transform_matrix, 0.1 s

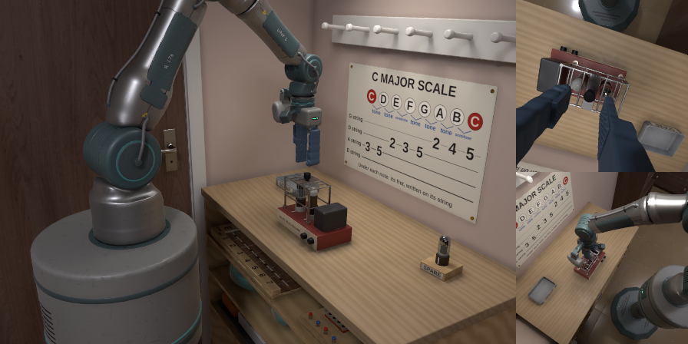R 555 45 1071, 0 -1 -100, 12 99 -1, 42. Base. Camera -268 -922 1483, 54 77 -34, 82 -57 -1
matrix: -0.992 0.123 0.005 0.555 0.123 0.992 -0.014 0.045 -0.006 -0.014 -1.000 1.071; gripper: 0.042
base: 0.000 0.000 0.000

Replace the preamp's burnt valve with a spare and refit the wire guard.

matrix: -0.993 0.122 0.008 0.555 0.122 0.993 -0.008 0.044 -0.009 -0.007 -1.000 1.067
